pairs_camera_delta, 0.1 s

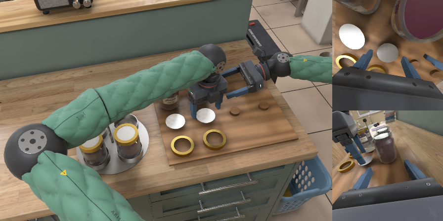R 209 -88 1081, -93 35 9, -21 -73 65, 90. L 131 -2 1003, 4 66 75, 90 -34 25, 80. Camera 811, -5 -66 -75

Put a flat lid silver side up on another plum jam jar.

R: position x=+0 y=+0 z=+0 rotation rx=+0.0 ry=+0.1 rz=+0.0 | L: position x=+0 y=+4 z=+3 grip=-4
